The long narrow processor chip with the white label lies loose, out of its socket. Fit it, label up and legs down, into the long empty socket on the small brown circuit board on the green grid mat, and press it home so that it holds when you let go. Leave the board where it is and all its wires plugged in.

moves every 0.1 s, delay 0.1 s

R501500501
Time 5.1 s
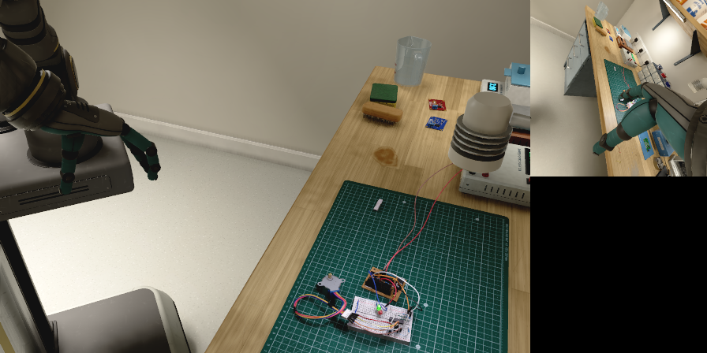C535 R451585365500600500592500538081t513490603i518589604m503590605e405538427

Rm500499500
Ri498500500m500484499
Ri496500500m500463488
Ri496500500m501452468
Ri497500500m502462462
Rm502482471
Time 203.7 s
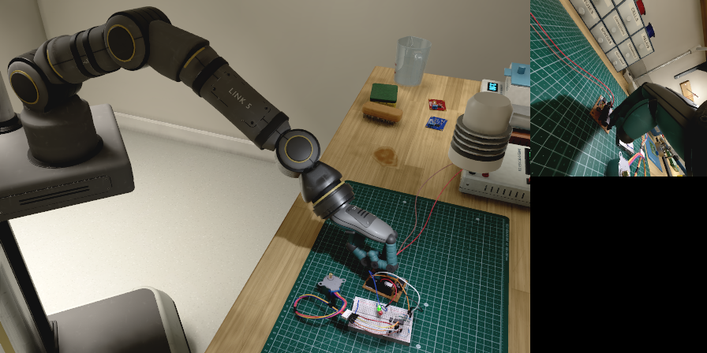C535 R539634372514594468582471451000t518537568i514540605m505537563e448567435

R500502501
hold
hold
R500502500
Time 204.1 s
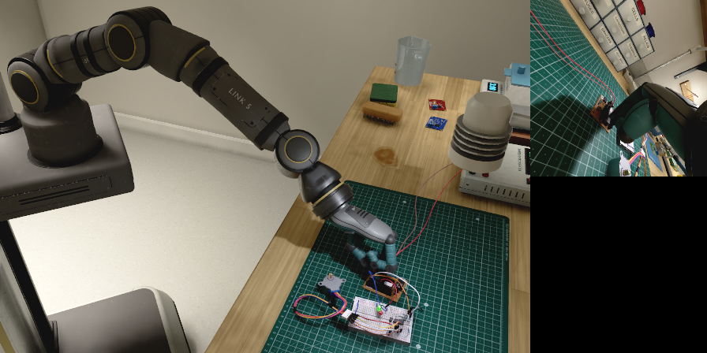C535 R539634372514594468582471451000t518537568i514541605m505537563e448567435

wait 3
R500503500
R500504500
Ri500499500
R500505500
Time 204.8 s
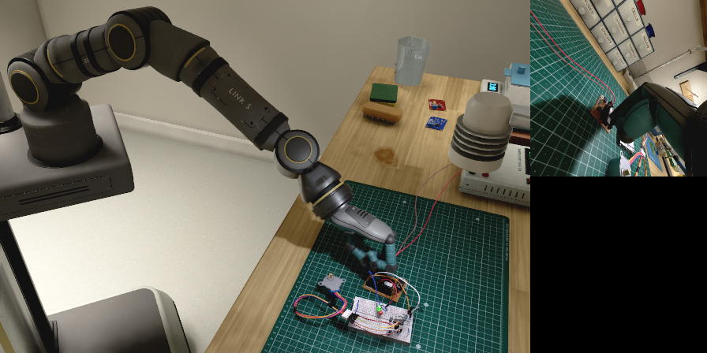C535 R539634372514593467582470451000t518537568i514541605m505537563e448567436

hold
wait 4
R500505500
R500506500
hold
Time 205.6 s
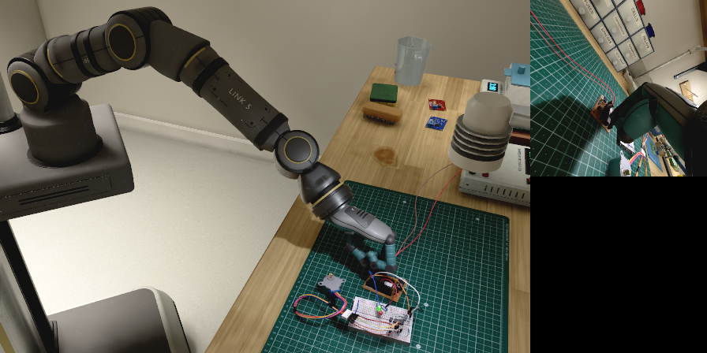C535 R539634372514593467582470451000t518537568i514540605m505537563e449567436

R500507500
hold
hold
hold
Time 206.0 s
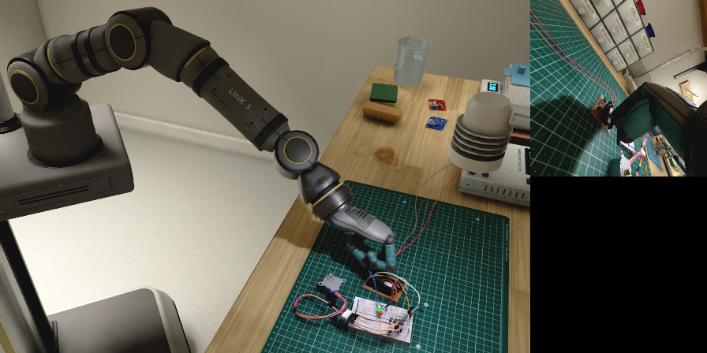C535 R539634372515593467582470451000t518537568i514540605m505537563e449567436

hold
hold
R500506500
R500505500
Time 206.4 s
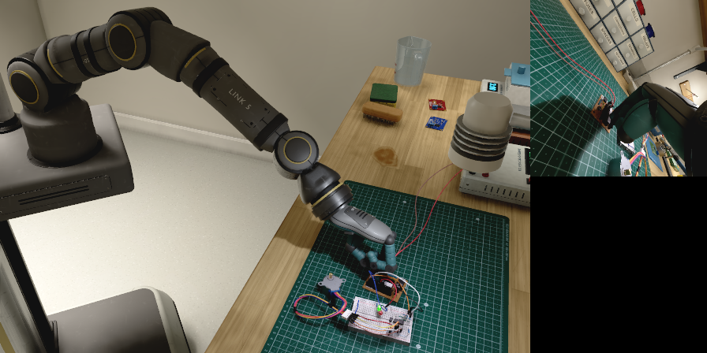C535 R539634372515593467582470451000t518537568i514540605m505537563e449567436

R500504500
hold
R500503500500501501500
R501503500500502501500i500501500
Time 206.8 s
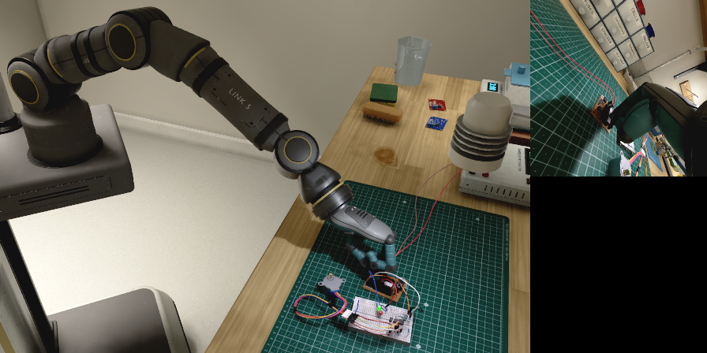C535 R539634372514593467582470451000t518537568i514540605m505537563e449567436

R501503500500503501500
Ri500501500
R500503501500503500500
hold
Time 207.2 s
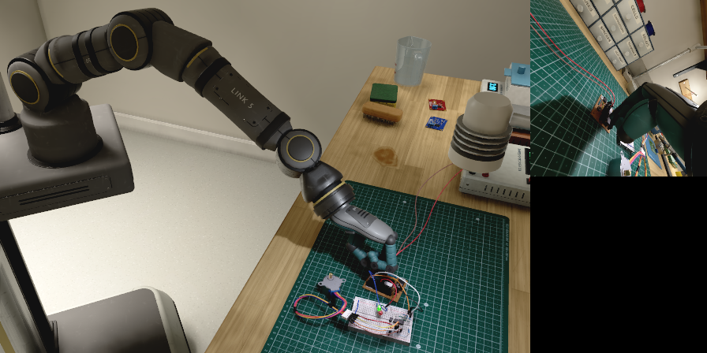C535 R540634372513593467581470449000t518537568i515539604m505537563e449567437

R500503501501503500500
hold
R500503501501502501500
Ri500502501
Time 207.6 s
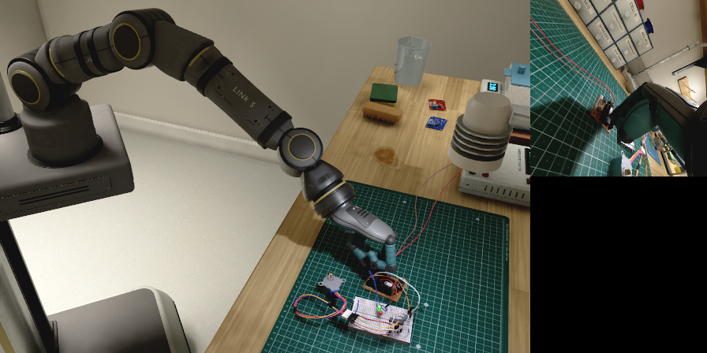C535 R540634372513594467579471447000t518537568i515539604m505537563e450568437

hold
Ri500503500
Ri500501500
R501504500
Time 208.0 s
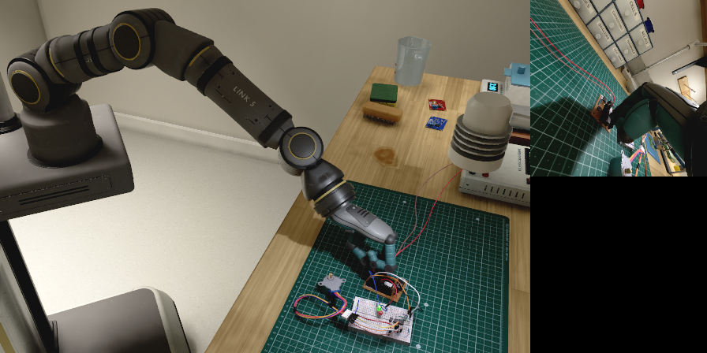C535 R539634372512594467579471446000t518537568i515540605m505537563e450568437

Ri499502500
hold
hold
hold
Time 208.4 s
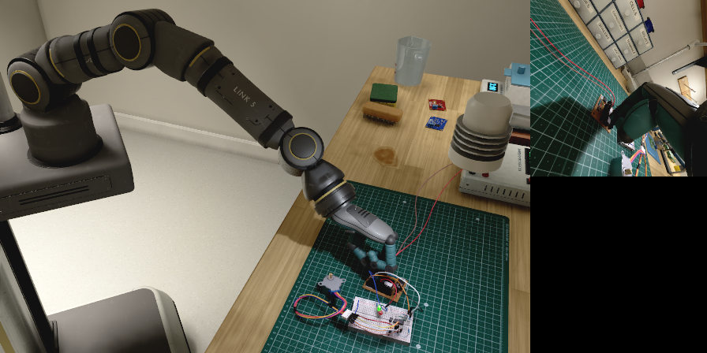C535 R540634372512594467579471446000t518537568i515540604m505537563e450568437

R500503500500501500500i499503500
R500503500500502500500i499504500
R500503501500503500500
Ri499505501
